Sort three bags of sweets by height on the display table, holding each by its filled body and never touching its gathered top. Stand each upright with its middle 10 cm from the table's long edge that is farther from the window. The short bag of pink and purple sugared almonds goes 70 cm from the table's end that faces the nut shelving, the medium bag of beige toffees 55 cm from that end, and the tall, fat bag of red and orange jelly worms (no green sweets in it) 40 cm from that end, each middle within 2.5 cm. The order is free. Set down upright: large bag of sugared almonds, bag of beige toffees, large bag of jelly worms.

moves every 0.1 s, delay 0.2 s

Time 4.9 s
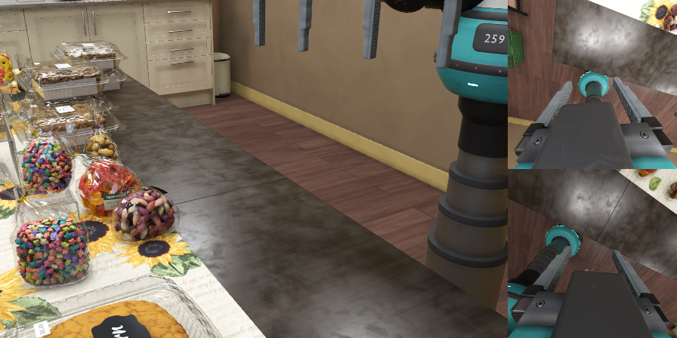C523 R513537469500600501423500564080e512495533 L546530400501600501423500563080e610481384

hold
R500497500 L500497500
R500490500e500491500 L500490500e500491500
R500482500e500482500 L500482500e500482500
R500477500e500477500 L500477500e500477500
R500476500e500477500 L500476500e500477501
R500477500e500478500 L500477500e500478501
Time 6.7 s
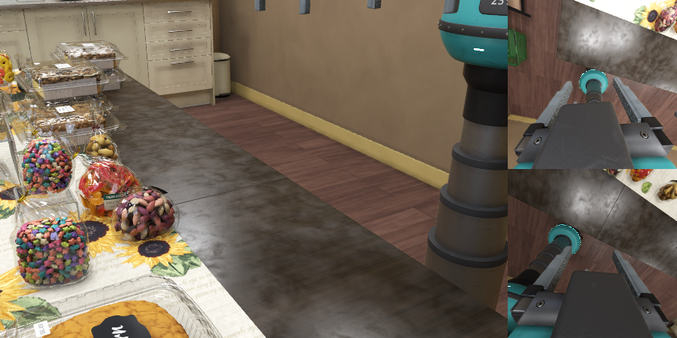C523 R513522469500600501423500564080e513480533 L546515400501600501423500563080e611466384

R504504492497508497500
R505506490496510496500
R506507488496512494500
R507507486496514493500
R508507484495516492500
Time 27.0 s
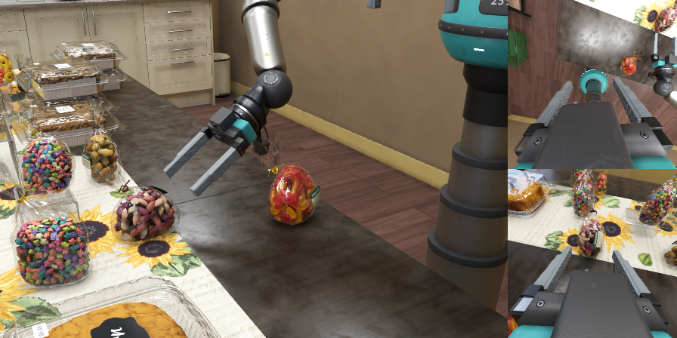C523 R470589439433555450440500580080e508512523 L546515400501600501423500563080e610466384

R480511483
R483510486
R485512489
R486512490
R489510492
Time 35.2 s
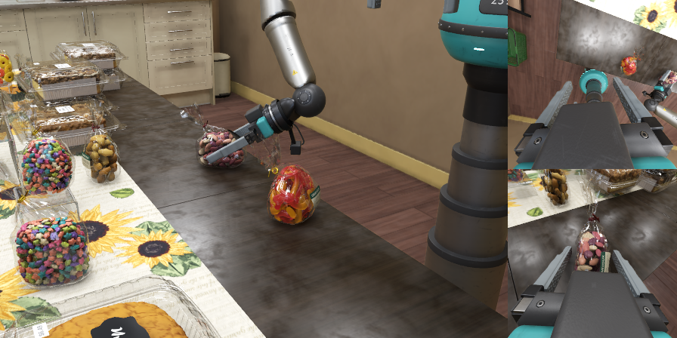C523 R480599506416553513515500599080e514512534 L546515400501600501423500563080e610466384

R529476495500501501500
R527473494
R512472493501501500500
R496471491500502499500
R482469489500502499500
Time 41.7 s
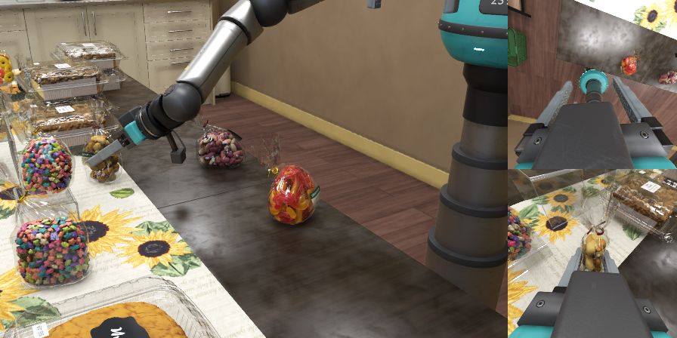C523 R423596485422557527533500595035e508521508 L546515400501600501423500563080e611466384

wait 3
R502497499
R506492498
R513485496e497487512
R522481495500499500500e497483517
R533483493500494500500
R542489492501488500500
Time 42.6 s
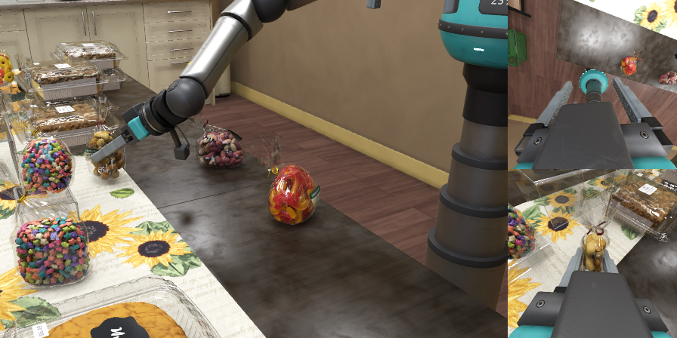C523 R426592484422557526532500595035e507518511 L546515400501600501423500563080e610466384

R547495492501486500500
R548498492500485500500
R548499491500485500500
R549500491500486500500
R550500491500486500500
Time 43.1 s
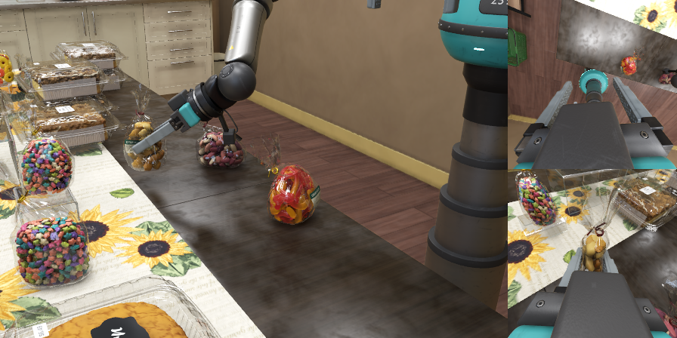C523 R448587480419557510512500599035e509511526 L546515400501600501423500563080e610466384

R549499491500485500500
R549499492500485500500
R549500492500486500500
R547500492500487500500
R542501492500487500500
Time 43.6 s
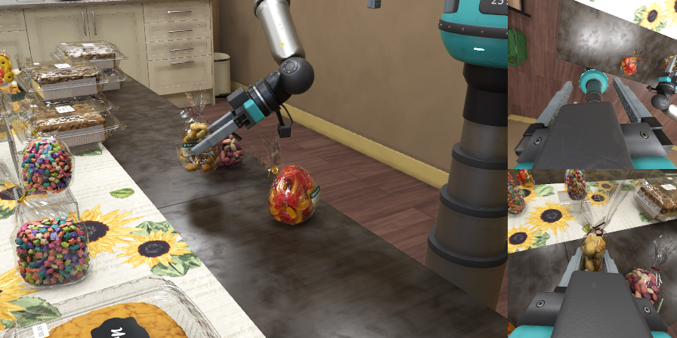C523 R476586475419557487485500599035e513508533 L546515400501600501423500563080e610466384

R532507494500490500500
R521513496500494500500e499511493
R510515498e498511491
R503512499e498508493
hold
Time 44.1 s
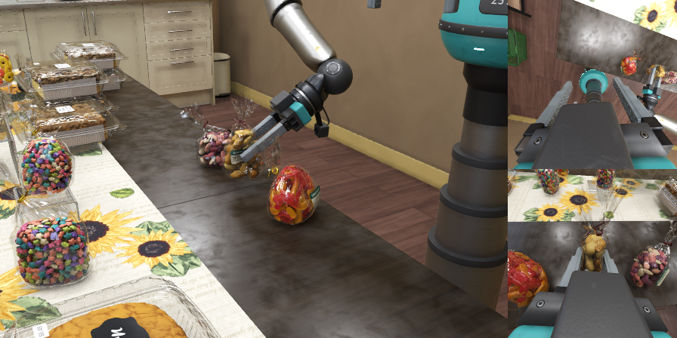C523 R496589472423558471465500594034e514512534 L546515400501600501423500563080e610466384

R500501500
hold
hold
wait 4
R501504500500499501500
R502508500
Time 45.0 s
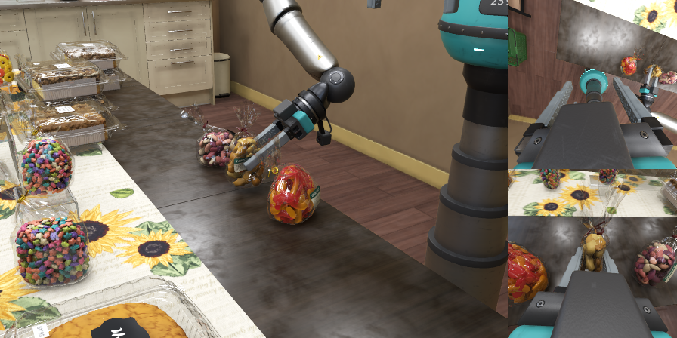C523 R496592472423558471465500594034e513514532 L546515400501600501423500563080e611466384

R502509500
R502508500501500500500
R502505500
R501502501500500500497
R500501501500500500496
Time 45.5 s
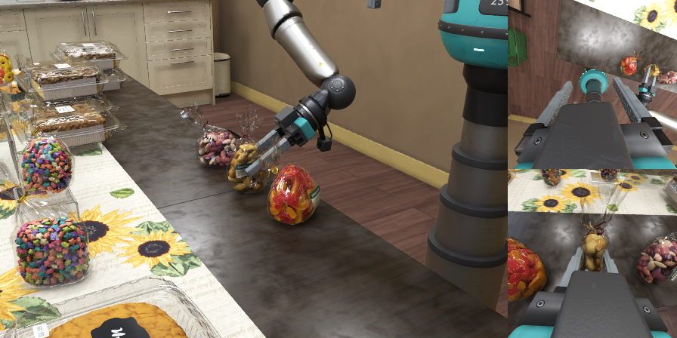C523 R497596472423557471464500593034e513517530 L546515400501600501423500563080e610466384

hold
hold
hold
R500500500500499499540
R500500500500499499540
R500500500500500500540
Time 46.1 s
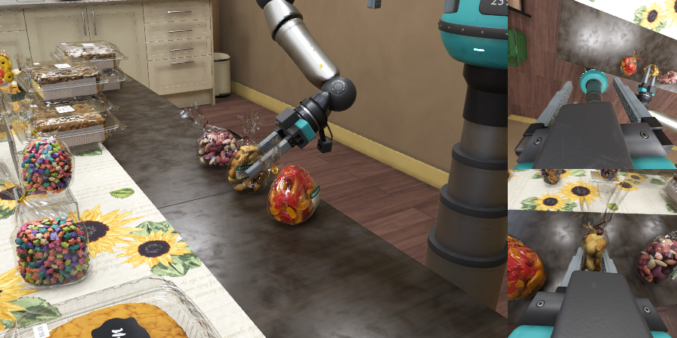C523 R497596472423557471464499593032e513517530 L546515400501600501423500563080e610466384

R500500500500501501536
R500500499500500500500
hold
hold
hold
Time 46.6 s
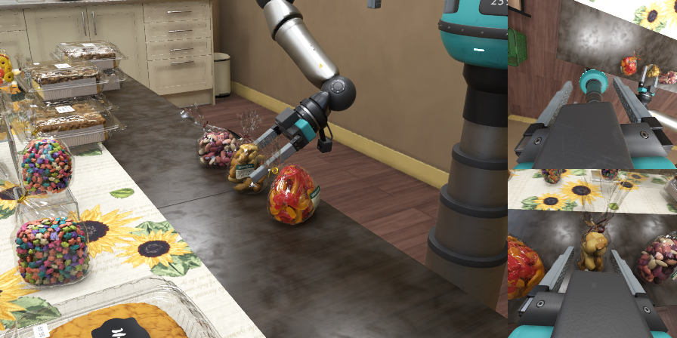C523 R497596472424557471464500593075e513517530 L546515400501600501423500563080e610466384

hold
hold
R504498502
R509496504
R516492507500501500500
R524488510
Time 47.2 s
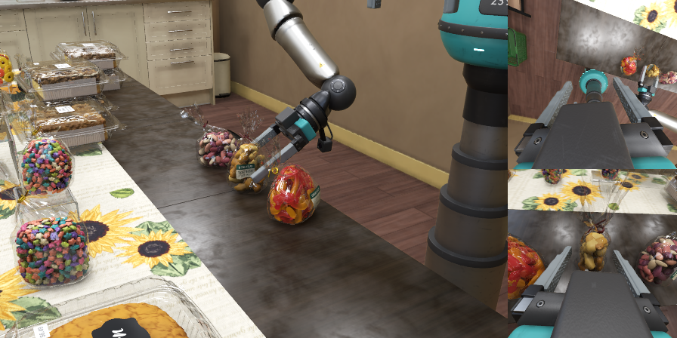C523 R498596472424557470464500593080e513517530 L546515400501600501423500563080e610466384

R532484513
R536483514
R534486513
R529492511
R521497508
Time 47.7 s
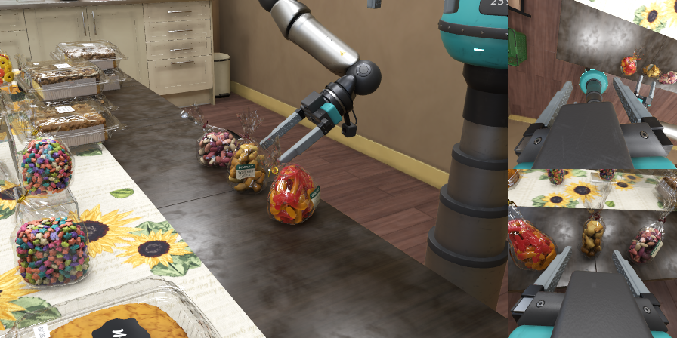C523 R514588479424558471465500594080e516519533 L546515400501600501423500563080e610466384

R512499505
R505500503
hold
R500500500
hold
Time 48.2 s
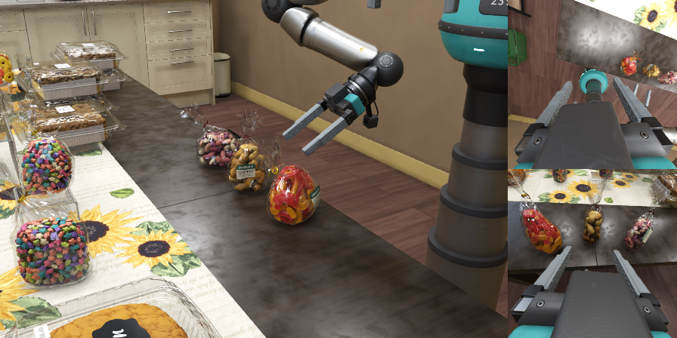C523 R522586482423558471465500594080e517523533 L546515400501600501423500563080e610466384

hold
hold
hold
hold
hold
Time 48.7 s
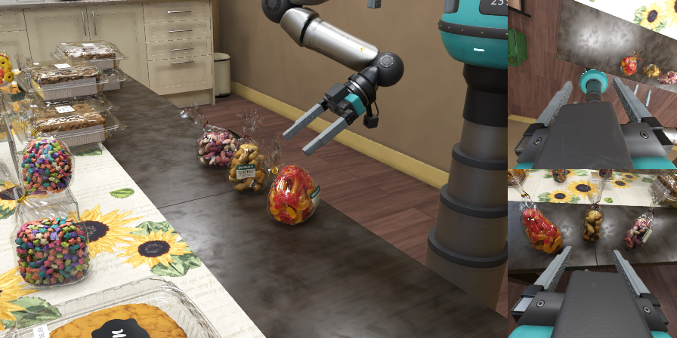C523 R522586482423557471465500594080e517523533 L546515400501600501423500563080e610466384

hold
hold
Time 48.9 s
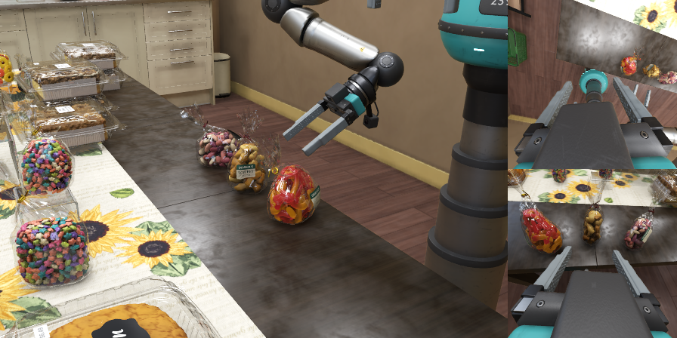C523 R522586482423557471465500594080e517523533 L546515400501600501423500563080e610466384

hold
hold
hold
hold
hold
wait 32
done
